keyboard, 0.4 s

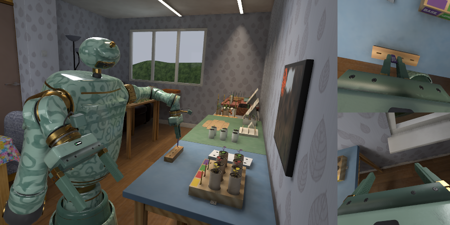R -133 259 411, 66 70 -26, -37 1 -93, 110. L 77 381 1182, 19 98 -7, -37 0 -93, 16. Base. Camera 502, 1 20 98, 100 -5 0

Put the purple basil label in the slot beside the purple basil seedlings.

L> d61 r10 s66 l1 x3
